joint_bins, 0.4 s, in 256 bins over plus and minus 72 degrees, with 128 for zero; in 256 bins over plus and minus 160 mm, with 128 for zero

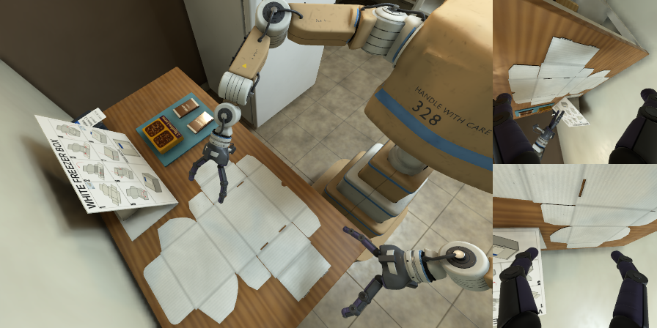R joints 105 51 -124 79 -22 0 28, 630 -378 937, 71 22 -67, -16 98 16, 118, tips 0 -68 146, 0 67 147. L joints 93 27 -98 103 -39 -23 0, 513 33 942, 53 -52 -68, 83 49 27, 126, tips 0 101 127, 0 -101 129. Torso joints 467. Base. Camera 667 -76 1574, -25 -38 -89, -73 67 -8

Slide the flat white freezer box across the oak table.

122 127 129 123 136 130 125 207 128 134 130 128 117 130 116 124 130 122 137 109 142 255 128 128 128 128 128 128 128 128 128 128
